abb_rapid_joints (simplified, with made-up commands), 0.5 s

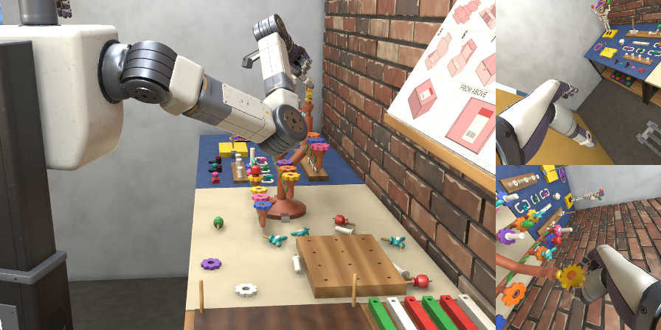R joints 51 40 -16 97 20 -90 -21, 649 -437 389, 21 -62 -76, 96 28 4, 27, tips 11 18 124, 14 75 125, 7 45 63, -10 43 56, -22 41 51. L joints 120 54 -78 92 86 -97 37, 546 301 588, 0 0 -100, -100 0 0, 96, tips 15 12 123, 21 -106 124, 4 -106 125, -13 -107 122, -28 -104 102. Torso joints 760. Base. Camera -920 -696 601, 93 26 -28, 27 -96 -1
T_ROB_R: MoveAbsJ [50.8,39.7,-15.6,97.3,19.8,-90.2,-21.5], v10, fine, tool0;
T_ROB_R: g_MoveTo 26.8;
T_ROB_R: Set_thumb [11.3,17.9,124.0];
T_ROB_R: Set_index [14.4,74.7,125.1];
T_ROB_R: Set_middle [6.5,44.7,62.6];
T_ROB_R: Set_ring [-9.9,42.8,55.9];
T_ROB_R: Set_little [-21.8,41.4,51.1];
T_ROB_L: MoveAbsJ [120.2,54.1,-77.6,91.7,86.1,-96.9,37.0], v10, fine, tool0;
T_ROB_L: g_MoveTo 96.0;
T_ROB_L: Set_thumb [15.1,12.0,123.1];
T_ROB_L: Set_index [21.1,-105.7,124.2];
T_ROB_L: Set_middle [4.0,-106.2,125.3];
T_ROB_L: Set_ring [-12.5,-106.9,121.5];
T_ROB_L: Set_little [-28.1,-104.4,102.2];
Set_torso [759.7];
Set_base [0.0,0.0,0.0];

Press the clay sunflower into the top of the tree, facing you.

T_ROB_R: MoveAbsJ [49.0,39.0,-16.5,95.6,17.5,-88.9,-19.4], v40, fine, tool0;
T_ROB_R: g_MoveTo 11.5;
T_ROB_R: Set_thumb [19.0,58.4,109.4];
T_ROB_R: Set_index [21.1,33.5,108.3];
T_ROB_R: Set_middle [6.5,44.7,62.4];
T_ROB_R: Set_ring [-10.0,42.9,55.4];
T_ROB_R: Set_little [-21.4,41.4,51.2];
T_ROB_L: MoveAbsJ [120.1,54.1,-77.6,91.7,86.1,-96.8,37.1], v10, fine, tool0;
Set_torso [758.8];
